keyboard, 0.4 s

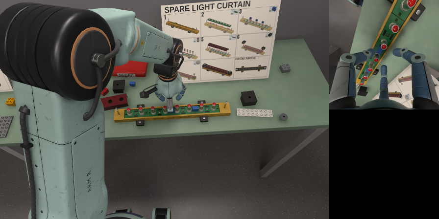R -26 652 438, 0 100 2, -2 -2 100, 48, tips 0 -32 147, 28 16 147, -28 16 147. Base. Camera 722, -6 85 53, 100 7 0

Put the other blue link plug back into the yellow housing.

> a44 r26 w39 e2
